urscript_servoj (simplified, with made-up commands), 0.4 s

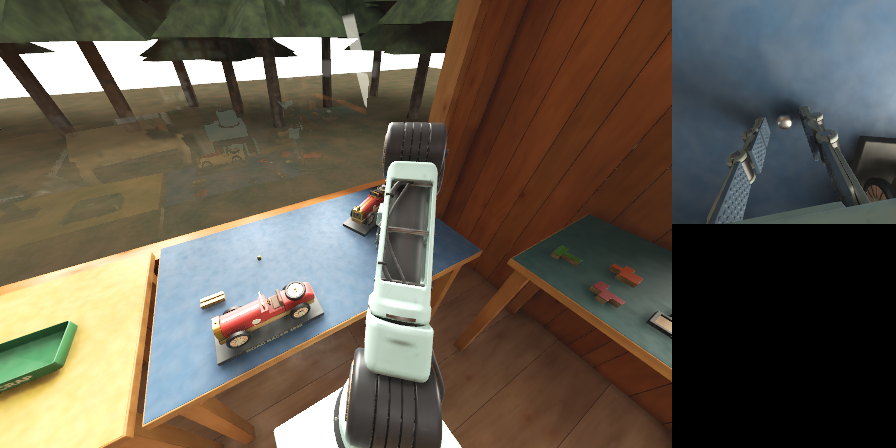R joints 38 47 -4 87 4 45 2, 462 -363 26, 1 0 -100, 70 71 0, 42. Torso joints 331. Base. Camera -5 97 676, 68 -34 -65, -45 -89 0
servoj([0.6548, 0.8237, -0.0643, 1.5195, 0.0670, 0.7928, 0.0369])
rq_move(178)
set_torso([0.331])
set_base([0.000, 0.000, 0.0000])

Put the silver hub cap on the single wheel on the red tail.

servoj([0.6531, 0.8236, -0.0666, 1.5197, 0.0693, 0.7928, 0.0440])
rq_move(239)
